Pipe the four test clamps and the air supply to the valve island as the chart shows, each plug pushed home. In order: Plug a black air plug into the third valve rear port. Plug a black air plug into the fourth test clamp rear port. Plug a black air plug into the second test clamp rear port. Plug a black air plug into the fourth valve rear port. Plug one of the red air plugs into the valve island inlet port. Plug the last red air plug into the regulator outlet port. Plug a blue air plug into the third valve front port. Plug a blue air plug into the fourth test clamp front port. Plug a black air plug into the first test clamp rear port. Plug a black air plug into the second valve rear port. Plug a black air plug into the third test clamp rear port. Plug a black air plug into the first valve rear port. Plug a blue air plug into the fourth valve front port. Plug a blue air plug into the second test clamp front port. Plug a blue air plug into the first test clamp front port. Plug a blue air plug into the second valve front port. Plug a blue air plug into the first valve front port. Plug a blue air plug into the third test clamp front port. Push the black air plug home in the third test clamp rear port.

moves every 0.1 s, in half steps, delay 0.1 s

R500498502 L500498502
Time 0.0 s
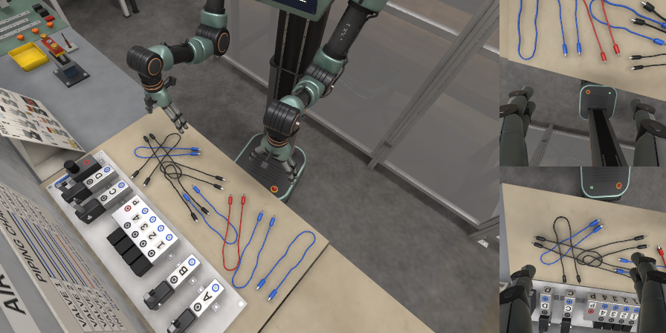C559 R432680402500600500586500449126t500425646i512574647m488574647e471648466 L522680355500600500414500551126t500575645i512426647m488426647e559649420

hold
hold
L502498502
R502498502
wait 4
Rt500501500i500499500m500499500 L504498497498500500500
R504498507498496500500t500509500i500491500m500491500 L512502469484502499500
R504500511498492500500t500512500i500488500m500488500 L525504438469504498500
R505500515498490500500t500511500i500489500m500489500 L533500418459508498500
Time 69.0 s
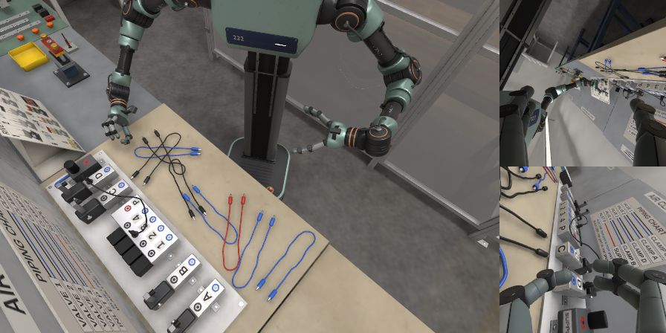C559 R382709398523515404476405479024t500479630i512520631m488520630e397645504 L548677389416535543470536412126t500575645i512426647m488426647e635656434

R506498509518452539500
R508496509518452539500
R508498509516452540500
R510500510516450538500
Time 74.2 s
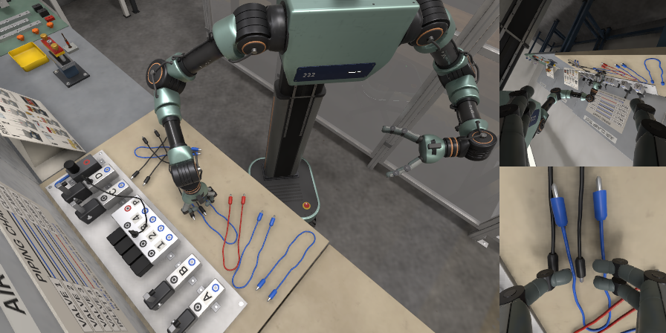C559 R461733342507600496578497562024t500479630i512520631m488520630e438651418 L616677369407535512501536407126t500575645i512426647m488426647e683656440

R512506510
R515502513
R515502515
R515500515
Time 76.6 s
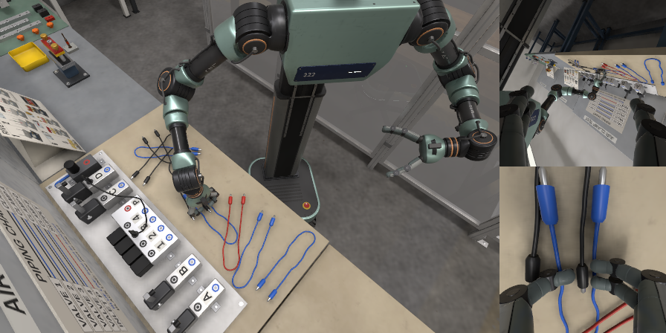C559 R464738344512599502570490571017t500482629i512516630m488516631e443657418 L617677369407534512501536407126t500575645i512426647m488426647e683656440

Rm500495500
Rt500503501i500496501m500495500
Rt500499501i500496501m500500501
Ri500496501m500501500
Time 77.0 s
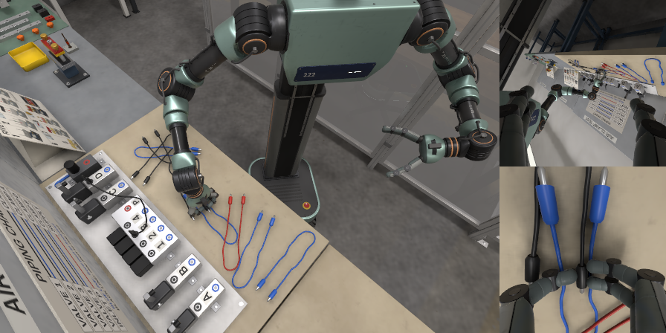C559 R465738344512599503570489571010t500485629i512512630m488512631e443658418 L617677369407534512501536407126t500575645i512426647m488426647e683656440

Rt500503498i500498499m500497498
Rt500511494i500493496m500491495
R498508502500500500500t500517490i500488493m500485492
R498506502t500518489i500486493m500485491
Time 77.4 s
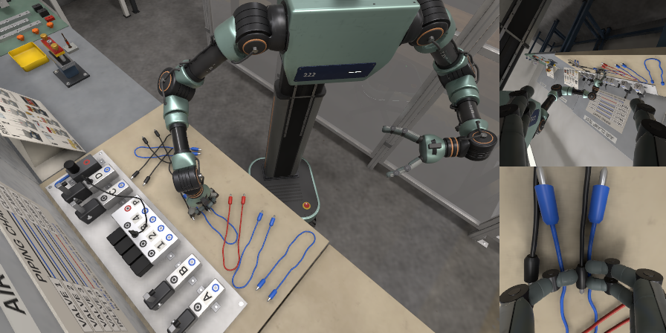C559 R465738344513599503570489571008t500486628i512511629m488511630e444658418 L617677369407534512501536407126t500575645i512426647m488426647e683656440

hold
Rm500485492
hold
Rm500484491
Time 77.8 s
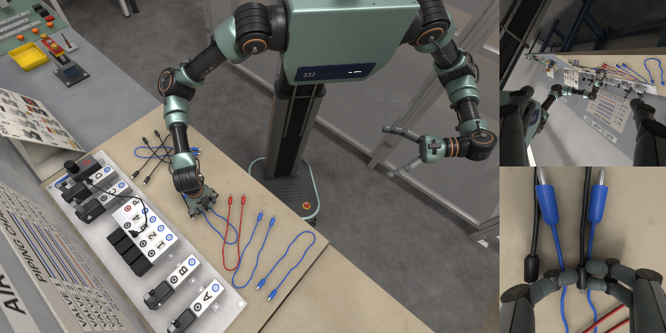C559 R465738344512599503569489571007t500487628i512511629m488511630e444658418 L617677369407534512501536407126t500575645i512426647m488426647e683656440

hold
R498502502
R497486496499498496500
R495466493500494492500
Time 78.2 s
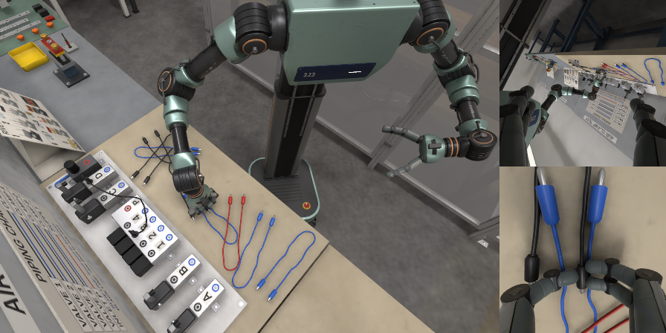C559 R465737344513599503569489571007t500486629i512511630m488511630e443658418 L616677369407534512501536407126t500575645i512426647m488426647e683656440

R489452496506490480500t500518488i500485492
R483448505513488471500
R472452526519494462500
R468458547526500454500
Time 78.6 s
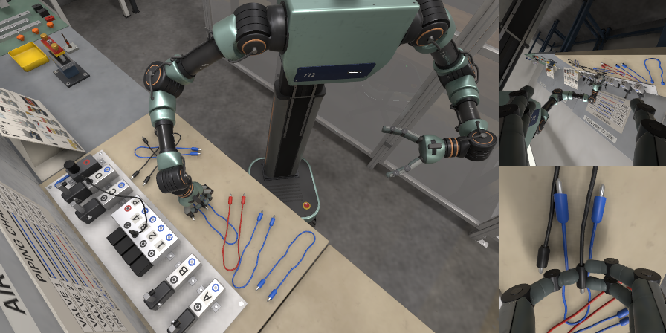C559 R462728344528596510561474575007t500487629i512511631m488511630e437649414 L616677369407534512501536407126t500575645i512426647m488426647e683656440

R470462563529510450500
R474460566526518446500
R477452561524524444500
R485448550517528444500
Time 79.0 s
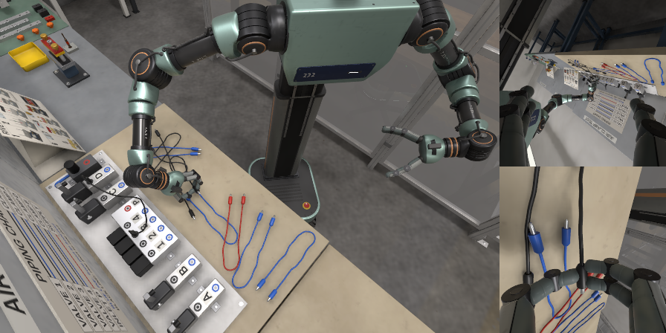C559 R456720357561576523551440562006t500487629i512511631m488511630e430636412 L616677369407535512501536407126t500575645i512426647m488426647e684656440

R490440534511532443500
R494434522505534442500
R500428508499534443500
R502422498495534444500
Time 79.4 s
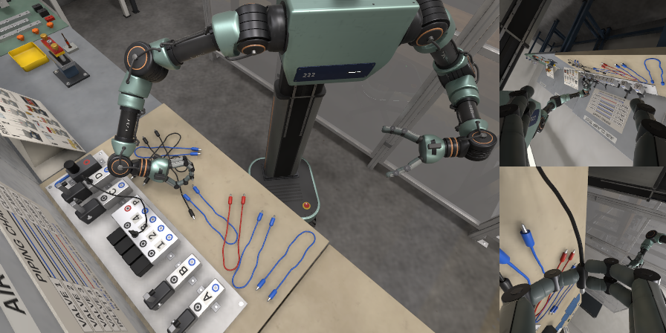C559 R455706362589544509535419547006t500487629i512511631m488511630e428632414 L616677369407535512501536407126t500575645i512426647m488426647e683656440

R504414487491534445500
R508410480489532443500
R514404477486528442500
R517402474486524440500
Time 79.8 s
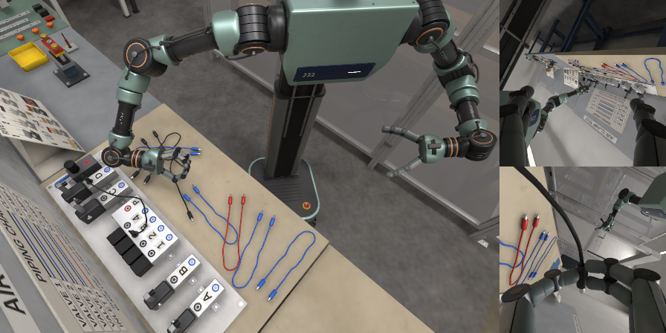C559 R455688358599505485512413547006t500487629i512511631m488510630e428630416 L616677369407535512501536407126t500575645i512426647m488426647e683656440

R521400473488520439500
R524396475488516437500
R524398479488512437500
R525398483490506437500i500485490m500484491
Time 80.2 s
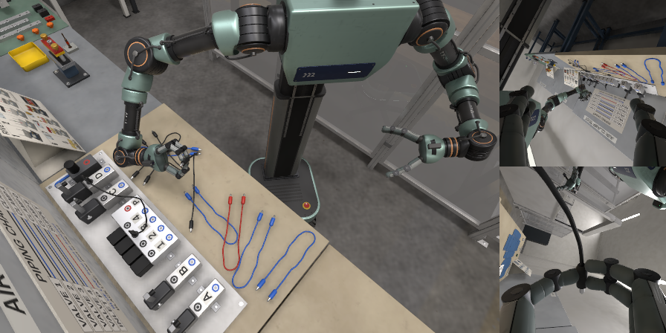C559 R459666352589463473483418555006t500487629i512511631m488510630e428630418 L616677369407535512501536407126t500575645i512426647m488426647e683656440

R524394485491500434500
R522394489492496436500
R524394495492490436500
R522398500494484438500
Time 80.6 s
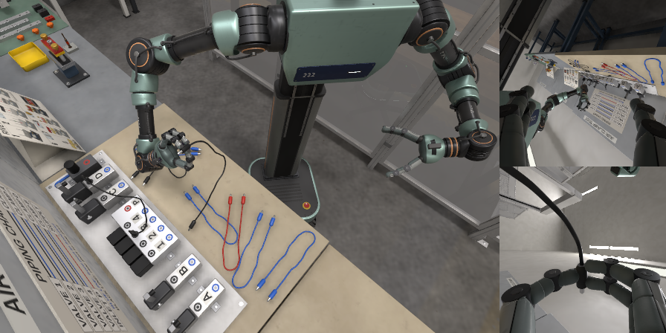C559 R463643349563426477449438559006t500487629i512511631m488510630e428632419 L616677369407535512501536407126t500575645i512426647m488426647e683656440

R521400504494480438500
R518406509495476442500
R517414513494474448500
R515424513495474454500
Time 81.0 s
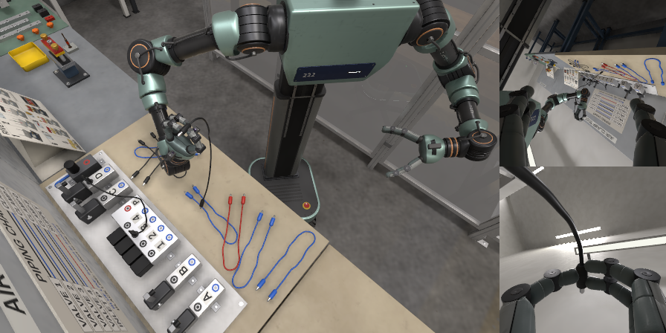C559 R466623350528405487419470551006t500487629i512511631m488510630e429633419 L616677369407535512501536407126t500575645i512426647m488426647e683656440

R513434516494476460500
R509446515496478468500
R506468511498486482500
hold
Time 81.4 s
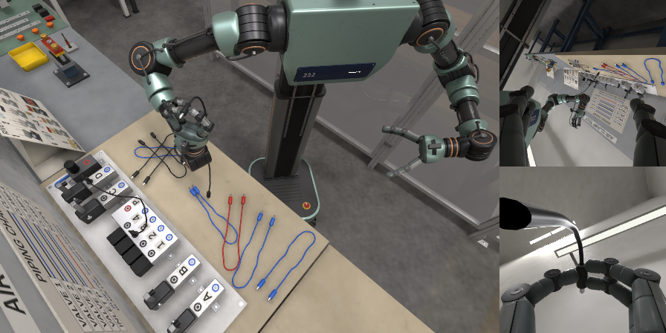C559 R468610352503400493407494536007t500487629i512511631m488510630e429634418 L616677369407535512501536407126t500575645i512426647m488426647e683656440

hold
R498498502
hold
hold
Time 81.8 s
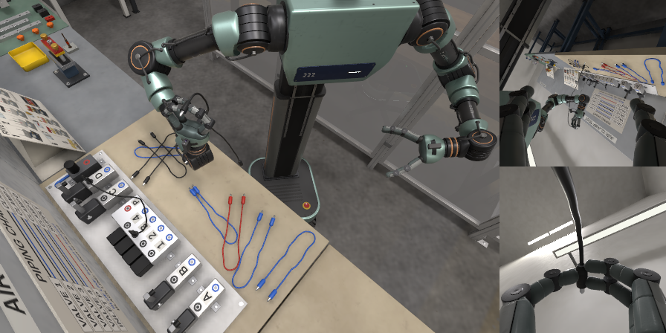C559 R468609352503400493407495536007t500487629i512511631m488511630e429634418 L616677369407535512501536407126t500575645i512426647m488426647e683656440

hold
hold
hold
R503500504
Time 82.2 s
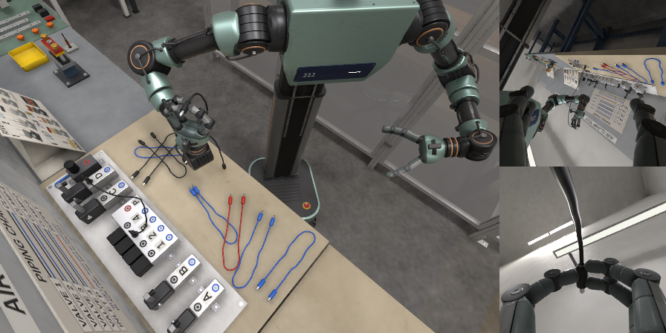C559 R468609352503400493407495536007t500487629i512511631m488511630e429633418 L616677369407535512501536407126t500575645i512426647m488426647e683656440

hold
hold
hold
hold
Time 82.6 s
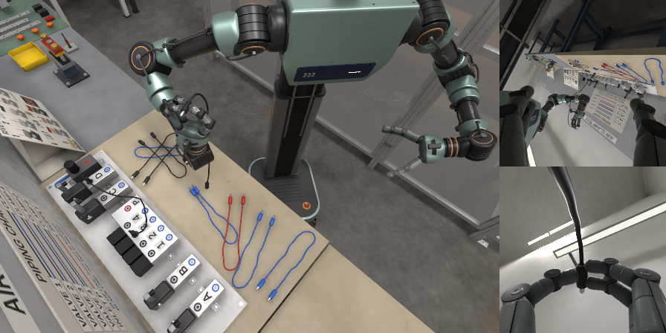C559 R468610352503400493407495536007t500487629i512511631m488511630e429634418 L616677369407535512501536407126t500575645i512426647m488426647e683656440

hold
hold
hold
hold
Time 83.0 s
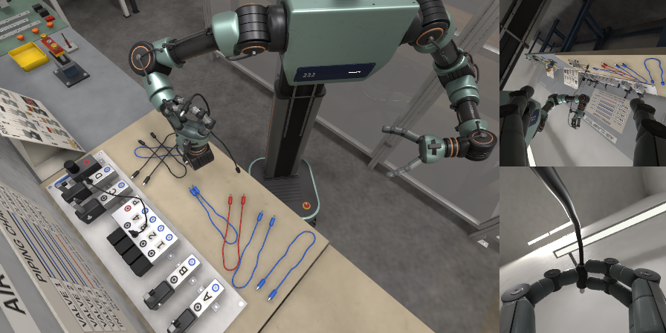C559 R468610352503400493407495536007t500487629i512511631m488511630e429634418 L616677369407535512501536407126t500575645i512426647m488426647e683656440

hold
hold
hold
hold
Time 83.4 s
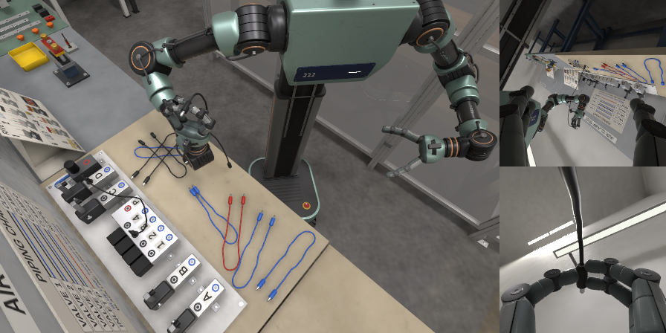C559 R468610352503400493407495536007t500487629i512511631m488511630e429634418 L616677369407535512501536407126t500575645i512426647m488426647e683656440

hold
hold
hold
hold
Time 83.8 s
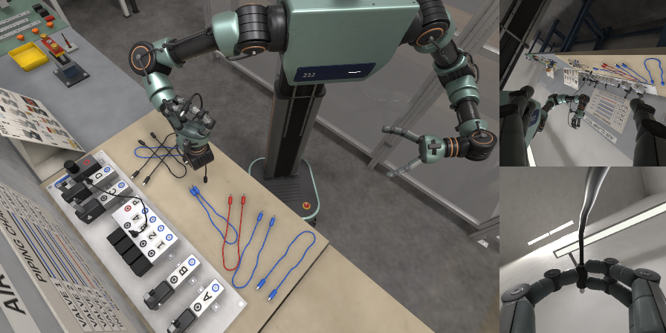C559 R468610352503400493407495536007t500487629i512511631m488511630e429634418 L616677369407535512501536407126t500575645i512426647m488426647e683656440

hold
hold
hold
hold
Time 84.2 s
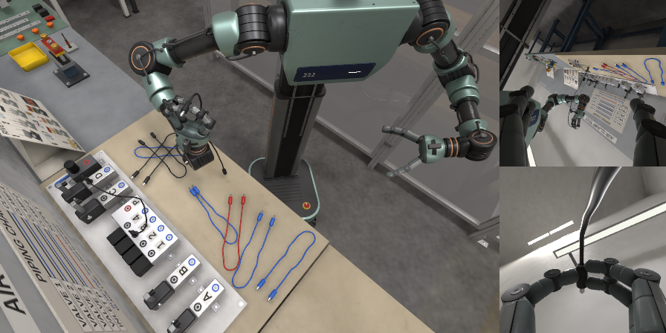C559 R468610352503400493407495536007t500487629i512511631m488511630e429634418 L616677369407535512501536407126t500575645i512426647m488426647e683656440

hold
hold
hold
hold
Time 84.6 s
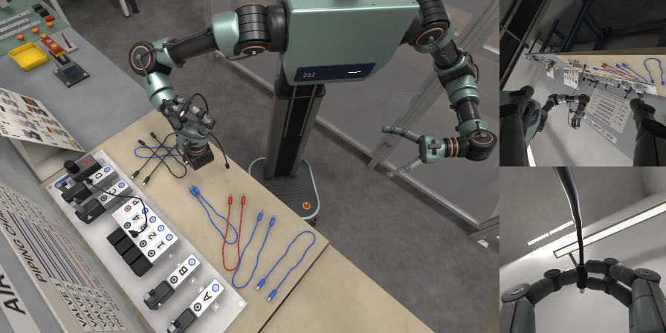C559 R468610352503400493407495536007t500487629i512511631m488511630e429634418 L616677369407535512501536407126t500575645i512426647m488426647e683656440

hold
hold
hold
hold
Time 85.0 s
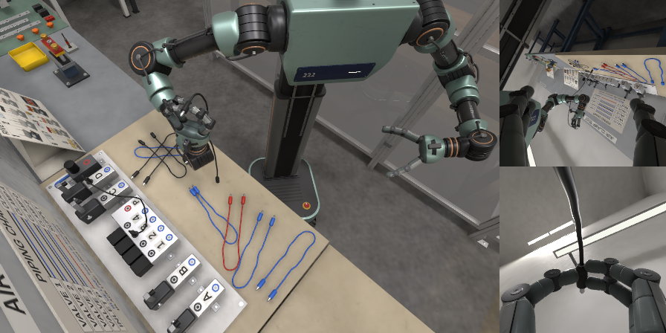C559 R468610352503400493407495536007t500487629i512511631m488511630e429634418 L616677369407535512501536407126t500575645i512426647m488426647e683656440

hold
hold
hold
hold
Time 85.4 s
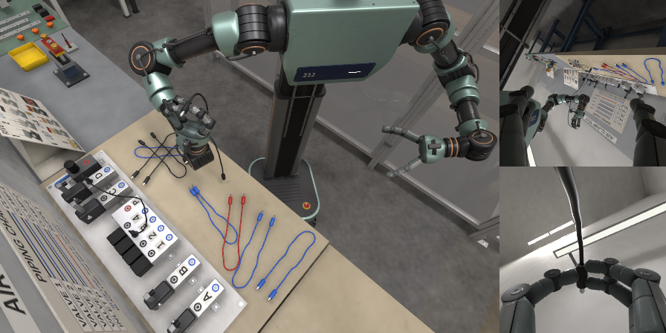C559 R468610352503400493407495536007t500487629i512511631m488511630e429634418 L616677369407535512501536407126t500575645i512426647m488426647e683656440

hold
hold
hold
hold
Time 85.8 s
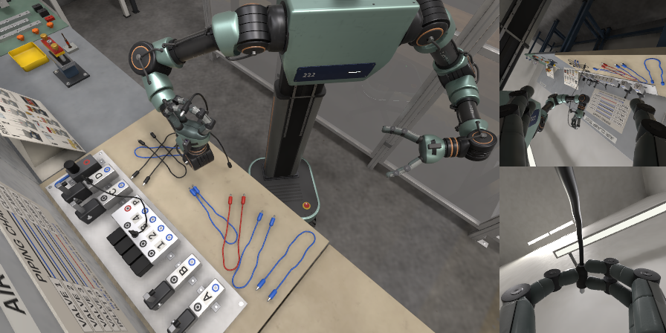C559 R468610352503400493407495536007t500487629i512511631m488511630e429634418 L616677369407535512501536407126t500575645i512426647m488426647e683656440

hold
hold
hold
hold
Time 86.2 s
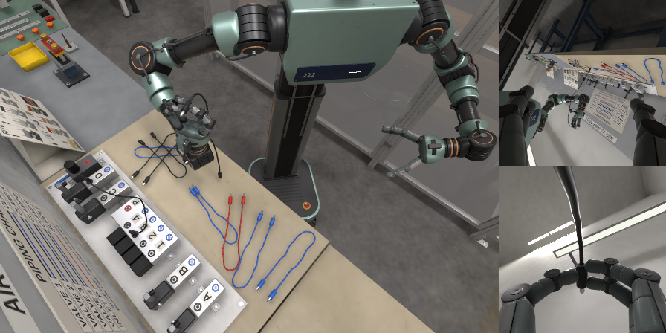C559 R468610352503400493407495536007t500487629i512511631m488511630e429634418 L616677369407535512501536407126t500575645i512426647m488426647e683656440

hold
hold
R499524504
R499550504
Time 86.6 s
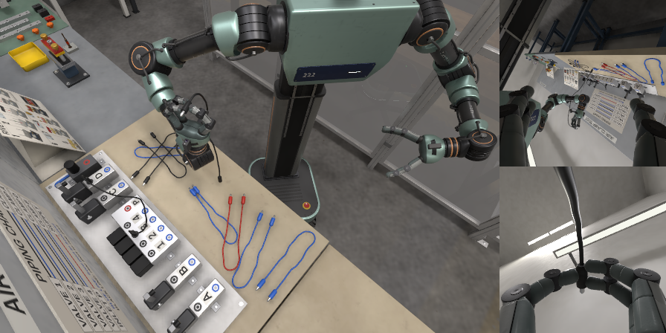C559 R468610352503400493407495535007t500487629i512511631m488511630e429634418 L616677369407535512501536407126t500575645i512426647m488426647e683656440

R498570502
R500582502
R502588500500502498500
R501586496499504494500
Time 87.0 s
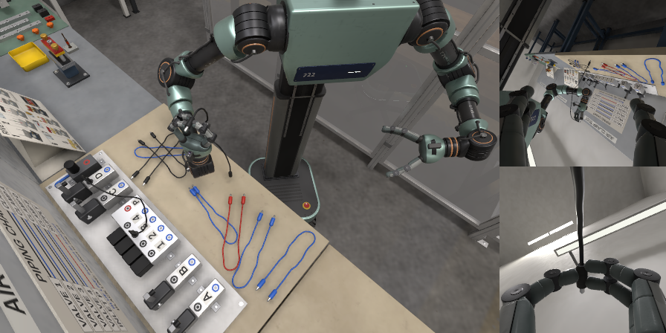C559 R468626353502400493407495536007t500487629i512511631m488511630e443655428 L616677369407535512501536407126t500575645i512426647m488426647e683656440

R496562489497510484500
R491540477497518476500
R482540459507526472500
R472554442519528470500
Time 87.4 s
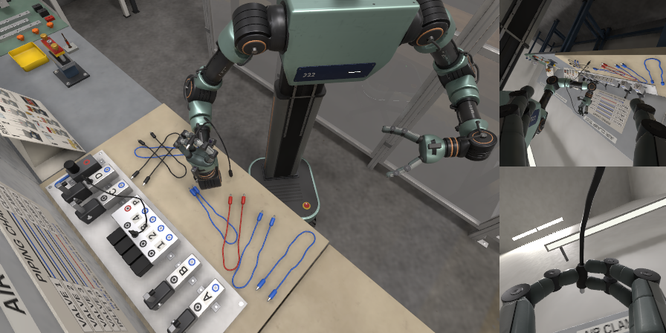C559 R466638349489401495411508545007t500487629i512511631m488511630e460671427 L616677369407535512501536407126t500575645i512426647m488426647e683656440

R465562434527528470500
R462562430529526472500
R461562428533522471500
R462560430535518471500
